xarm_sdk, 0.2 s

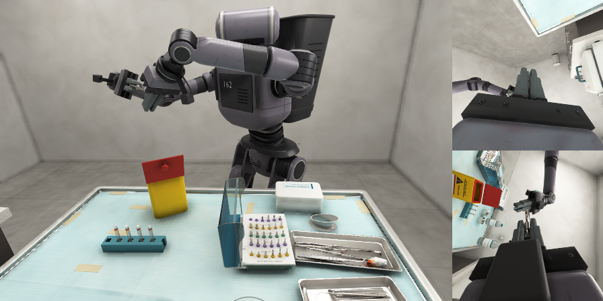R 558 -3 341, -4 100 -3, -49 1 87, 14. L 583 168 306, 26 -68 -68, 96 14 22, 7. Camera 820 861 435, -53 -76 -37, -80 60 -7
right.set_servo_cartesian([558.1, -2.6, 340.8, 92.2, 29.6, -176.9])
right.set_gripper_position(122)
left.set_servo_cartesian([583.3, 167.6, 305.8, 161.8, 44.0, 85.6])
left.set_gripper_position(63)

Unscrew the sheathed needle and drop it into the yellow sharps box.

right.set_servo_cartesian([558.1, -2.6, 341.8, 91.8, 0.4, -178.0])
right.set_gripper_position(2)
left.set_servo_cartesian([584.7, 174.1, 295.8, 159.4, 34.5, 83.1])
left.set_gripper_position(0)
